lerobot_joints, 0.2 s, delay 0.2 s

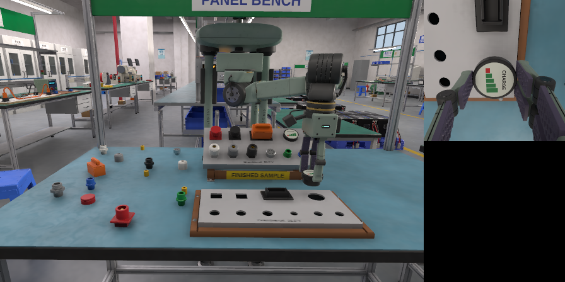R joints -52 99 85 78 82 97 64, 804 131 96, 0 0 -100, -100 1 0, 50. Torso joints 598. Base. Camera 1428 -127 336, -97 1 -26, 0 100 1
{"j1.pos": -52.4, "j2.pos": 98.7, "j3.pos": 84.7, "j4.pos": 78.0, "j5.pos": 82.3, "j6.pos": 97.1, "j7.pos": 64.2, "grip.pos": 41, "t1.pos": 598.4, "forward.pos": 0.0, "left.pos": 0.0, "turn_left.pos": 0.0}

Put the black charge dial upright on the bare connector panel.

{"j1.pos": -53.1, "j2.pos": 97.1, "j3.pos": 86.2, "j4.pos": 77.4, "j5.pos": 83.9, "j6.pos": 95.3, "j7.pos": 66.3, "grip.pos": 34, "t1.pos": 598.5, "forward.pos": -0.1, "left.pos": 0.0, "turn_left.pos": 0.0}
